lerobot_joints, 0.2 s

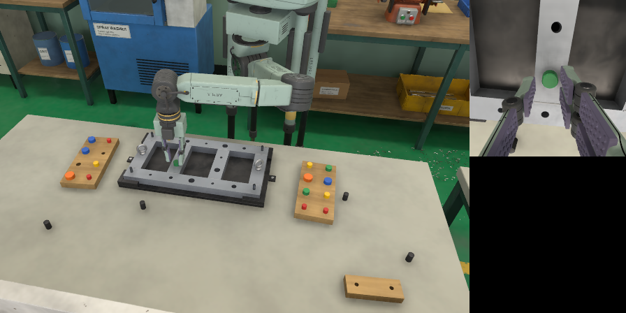R joints -53 102 79 111 74 95 97, 672 -36 73, 0 0 -100, -39 92 0, 28. Torso joints 571. Base. Camera 1337 519 806, -67 -35 -66, -47 88 1
{"j1.pos": -52.9, "j2.pos": 102.5, "j3.pos": 79.0, "j4.pos": 111.1, "j5.pos": 74.3, "j6.pos": 95.3, "j7.pos": 96.6, "grip.pos": 23, "t1.pos": 571.5, "forward.pos": 0.0, "left.pos": 0.0, "turn_left.pos": 0.0}

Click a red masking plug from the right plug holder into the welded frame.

{"j1.pos": -47.4, "j2.pos": 103.7, "j3.pos": 79.3, "j4.pos": 105.7, "j5.pos": 73.7, "j6.pos": 96.1, "j7.pos": 96.4, "grip.pos": 26, "t1.pos": 571.4, "forward.pos": 0.0, "left.pos": 0.2, "turn_left.pos": 0.0}
